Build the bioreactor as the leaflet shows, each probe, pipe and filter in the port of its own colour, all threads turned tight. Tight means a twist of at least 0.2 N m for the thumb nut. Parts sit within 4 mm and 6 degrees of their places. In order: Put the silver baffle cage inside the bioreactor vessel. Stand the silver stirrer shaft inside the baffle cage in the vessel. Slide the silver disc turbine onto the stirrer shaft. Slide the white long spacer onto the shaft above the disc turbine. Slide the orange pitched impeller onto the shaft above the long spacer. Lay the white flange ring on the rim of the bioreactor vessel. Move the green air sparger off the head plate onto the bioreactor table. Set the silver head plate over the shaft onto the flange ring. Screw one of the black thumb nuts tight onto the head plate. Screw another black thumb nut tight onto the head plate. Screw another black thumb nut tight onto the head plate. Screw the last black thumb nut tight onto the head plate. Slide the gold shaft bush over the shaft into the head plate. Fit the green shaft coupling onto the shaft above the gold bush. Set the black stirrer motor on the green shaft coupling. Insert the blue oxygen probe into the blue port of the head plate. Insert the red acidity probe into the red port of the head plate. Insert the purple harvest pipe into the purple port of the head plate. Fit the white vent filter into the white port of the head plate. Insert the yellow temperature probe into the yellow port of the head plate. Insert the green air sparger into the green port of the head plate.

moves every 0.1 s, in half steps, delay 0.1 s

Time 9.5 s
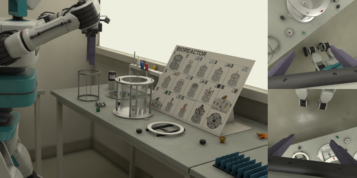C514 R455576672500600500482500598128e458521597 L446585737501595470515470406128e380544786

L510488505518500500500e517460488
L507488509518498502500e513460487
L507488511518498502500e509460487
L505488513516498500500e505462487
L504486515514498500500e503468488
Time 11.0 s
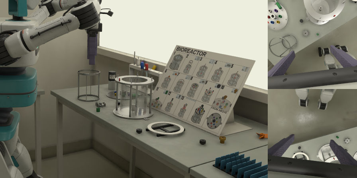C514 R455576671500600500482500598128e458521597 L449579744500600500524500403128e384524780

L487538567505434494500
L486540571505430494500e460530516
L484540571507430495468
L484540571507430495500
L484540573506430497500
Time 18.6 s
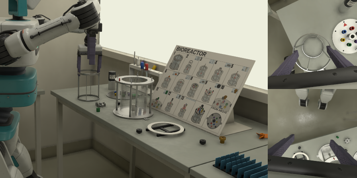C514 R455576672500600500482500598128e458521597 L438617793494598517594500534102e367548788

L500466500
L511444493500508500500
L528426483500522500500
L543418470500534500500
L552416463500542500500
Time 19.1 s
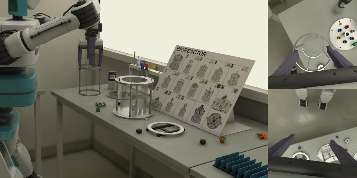C514 R455576672500600500482500598128e458521597 L441606791495598517596500527102e370545787

L555418458500546500500
L556420452500546500500
L558422448500546498500e547450479
L558422446500546498500
L556422446502546500500
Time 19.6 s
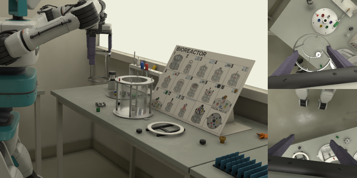C514 R455576672500600500482500598128e458521597 L456584779503599517599500484102e382533783

L556424446500544500500
L558428444500546498500
L563436440500548498500
L568448433500548498500e557462452
L574460430500550498500e560468448
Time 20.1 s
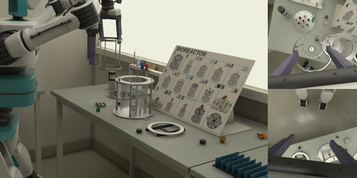C514 R455576672500600500482500598128e458521597 L472564763510598514582500442102e397522774

L576474428502550498500e562480446
L577492424502548500500e565490443
L579504422500546498500e565496441
L579508424500546498500
L565514437500540498500
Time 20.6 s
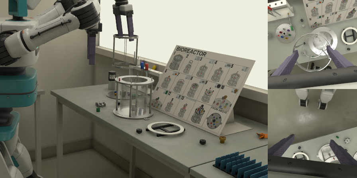C514 R455576672500600500482500598128e458521597 L494559742515598508547500412102e415517758

L545522455500526498500
L525520477500514498500
L509510493
hold
hold
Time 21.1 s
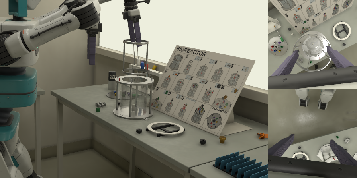C514 R455576672500600500482500598128e458521597 L505563731517598504526500403102e424519749

hold
L500500500
L500512500
L500524500
L500530500500498500500
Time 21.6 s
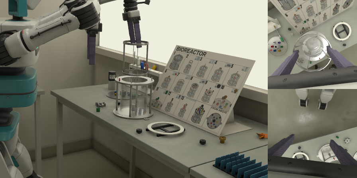C514 R455576672500600500482500598128e458521597 L505565732518598505526500403102e424520750

L500530500
L500528498
L500528500
L500538500e499510510
L500550500e497514514
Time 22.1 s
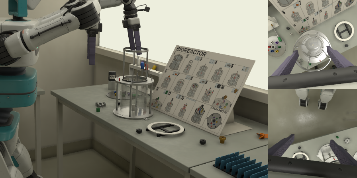C514 R455576672500600500482500598128e458521597 L505574732518598505527500404102e424524753

L500562500e498522516
L500570500e500528516
L498572500e502528514
L498572500e503528512
L500570500e503528510
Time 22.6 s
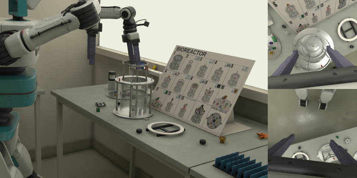C514 R455576672500600500482500598128e458521597 L505593731518598505527500404102e424530757

L500570500e503530508
L498566500e503528506
L498560500e504524504
L500544500
L500528500
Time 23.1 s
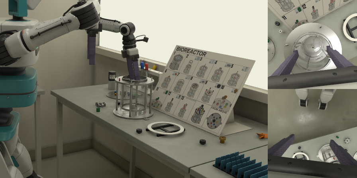C514 R455576672500600500482500598128e458521597 L505611732518598505527500404102e424538759

L498514500
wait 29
L500502500500500500490
L500502500500500500490
L498502500500500500490
hold
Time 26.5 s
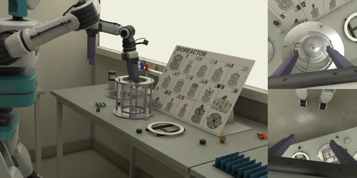C514 R455576672500600500482500598128e458521597 L505614732518598505527500404102e425540759

L500502500500500500490
hold
hold
hold
hold
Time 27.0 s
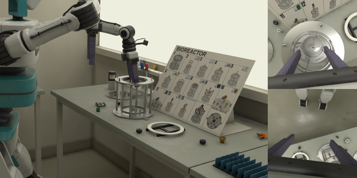C514 R455576672500600500482500598128e458521597 L505614731518598505527500404084e425540759

hold
R502502486500508498500 L500486500
R504504464498520498500 L500464500
R507506436498534496500 L496444500
R509508413499546494500 L490436499500500502500
R511510401499552492500 L468438501500500504500
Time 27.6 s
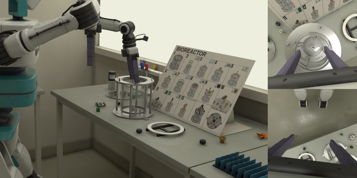C514 R456577664502600499497501600128e458521590 L504607732518598505527500404084e424537759

R513510397497554492500e480490409 L431454503497500508500e461470530
R511508397495556493500 L405470502497500510500
R509508396495556493500 L397482503497500510500
R511510397495556493500 L397492503497500512500
R511510397495556493500 L395498503497500512500e443502540
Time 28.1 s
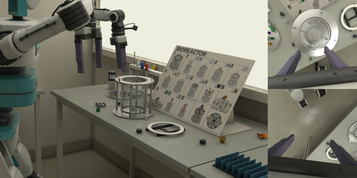C514 R459579635508600495548501588128e452520564 L485595732512599503527499404084e413531768

R509510394492556495500 L393504503497500512500e442502536
R509510394490556495500e459512433 L395510503497500512500e442506536
R509510394490554495500e459514437 L407512502499500512500
R507510396490554497500e458520439 L426510500499500510500
R507510396492556497500 L452508499
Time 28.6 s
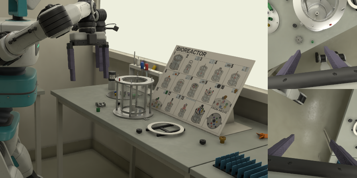C514 R462582606508598484586501551128e441524544 L458596733503600501527500404084e396532778

R509508396490556495500e453522447 L478504500
R508508406490548497500e456512459
R506506426492538497500e467512470
R503504454494524497500
R500500480496510500500
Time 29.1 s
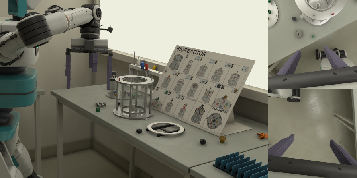C514 R463585580501597475600500505128e430530530 L451597733501600500527500404084e393534780

hold
R502500502500500500500
hold
R500500500 B500500502
B500500508
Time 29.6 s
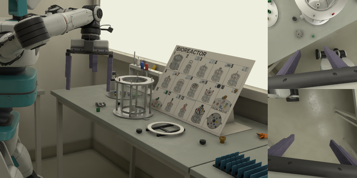C514 R464585578500597474600500500128e429531530 L451597733500600500527500404084e393534780

B500500518
B500500528
R502500502 L500500502 B500500536
B500500544
L498500502 B500500552
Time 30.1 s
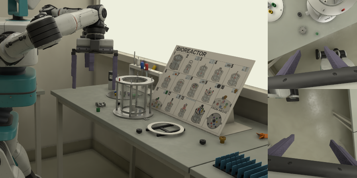C514 R469585586502597474600500508128e438531535 L444597739500600500535500406084e382534782

B500500558
L500500502500498500500 B500500564
R500500502 B500500570
B500500574
L498500500 B500500576
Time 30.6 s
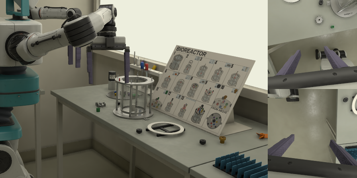C514 R481585612508597475595500531128e463531556 L421597756500600500556500417084e350534783

B500500578
B500500580
B500500580
B500500578
B500500575
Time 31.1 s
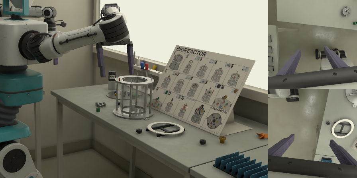C514 R486585649515597479581500558128e486531589 L386597767500600500578500438084e311534772

B500500572
B500500567
B500500561
B500500555
L502500500 B500500548
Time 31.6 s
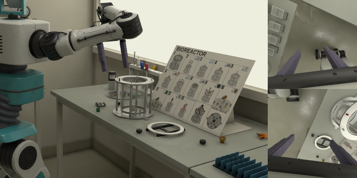C514 R482585681520597483563500578128e498531624 L353597769500600501592500461084e280534753

B500500541
R502500498 B500500532
B500500523
L502500500 B500500514
R500500498 L502500500498502500500 B501500505
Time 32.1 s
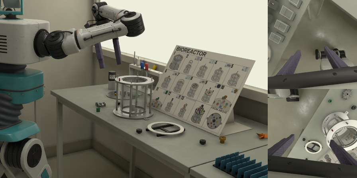C514 R476585698522597487551500586128e500531643 L336597766500600501597500475084e266534740

L502500500 B507500500
L502500500500500500500 B518500499
B531500500
B542500500
B551500500
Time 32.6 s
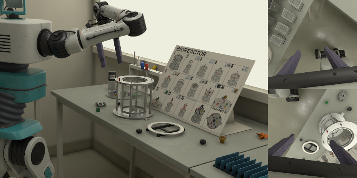C514 R478585705522597487550500587128e502531651 L338597772501600500597500475084e268534746

B557500500
B561500500
B563500500
B562500500
B558500500
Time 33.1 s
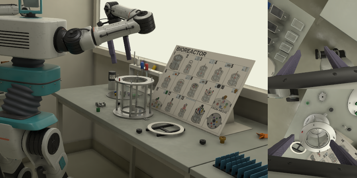C514 R489585735522597487550500587128e513531681 L349597802501600500597500475084e278534776

B551500500
B543500499
B534500499
B523500500
B511500500
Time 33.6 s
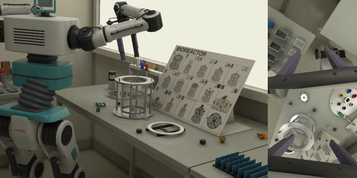C514 R498585761522597487550500587128e522531706 L359597828500600500597500475084e288534801

B502500497
B499500490
B499500481
B500500471
R502500500 B501500462
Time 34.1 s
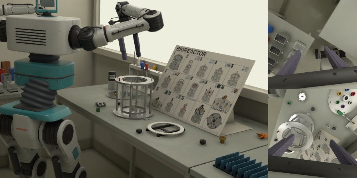C514 R500585759522597486553500585128e523531704 L363597831501600500596499472084e291534807

L502500500 B501500454
R500500498 B500500446
R500500498 B500500440
B500500434
B500500429
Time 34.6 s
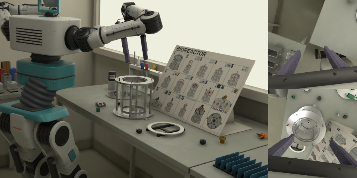C514 R507585737519597483568500574128e519531679 L385597834500600500589500455084e311534823

B500500425
R500500498 B500500423
B500500422
B500500421
B500500421
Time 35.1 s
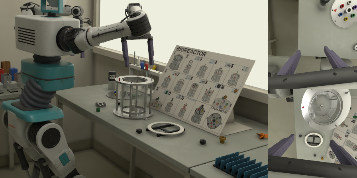C514 R509585702513597478586500551128e504531643 L420597830500600500572500431084e346534841

B500500423
B500500426
B500500429
B500500434
B500500441
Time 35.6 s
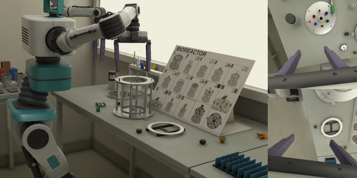C514 R501585667506597475597500524128e478531612 L453597815500600500549500413084e385534848

B500500448
R500500502 B500500455
B500500462
B500500471
B500500481
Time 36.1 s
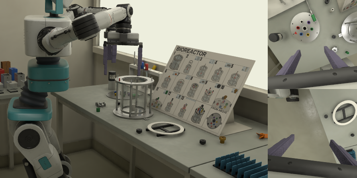C514 R490585647501597474600500505128e457531597 L471597801500600500531500405084e411534846

R502500502 L498500502 B500500490
hold
hold
hold
hold
